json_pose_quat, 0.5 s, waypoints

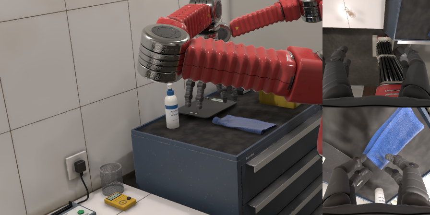R 590 -211 98, -9 0 -100, -66 75 6, 42, tips 19 -29 147, 18 28 147, -18 29 147, -18 -29 147. L 398 165 234, 0 0 -100, 0 -100 0, 126, tips 18 74 147, 18 -74 147, -18 -74 147, -18 74 147. Camera -348 1178 629, 64 -70 -32, -75 -65 -8
{"right": {"position": [0.590, -0.211, 0.098], "rotation": [0.044, 0.354, -0.934, -0.015], "gripper": 0.042, "thumb": [0.019, -0.029, 0.147], "index": [0.018, 0.028, 0.147], "middle": [-0.018, 0.029, 0.147], "ring": [-0.018, -0.029, 0.147]}, "left": {"position": [0.398, 0.165, 0.234], "rotation": [0.000, 1.000, 0.000, -0.001], "gripper": 0.126, "thumb": [0.018, 0.074, 0.147], "index": [0.018, -0.074, 0.147], "middle": [-0.018, -0.074, 0.147], "ring": [-0.018, 0.074, 0.147]}}

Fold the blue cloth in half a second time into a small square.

{"right": {"position": [0.519, -0.226, 0.114], "rotation": [0.006, 0.044, -0.999, 0.002], "index": [0.018, 0.029, 0.147], "middle": [-0.018, 0.030, 0.147]}, "left": {"rotation": [0.000, 1.000, 0.000, 0.000]}}
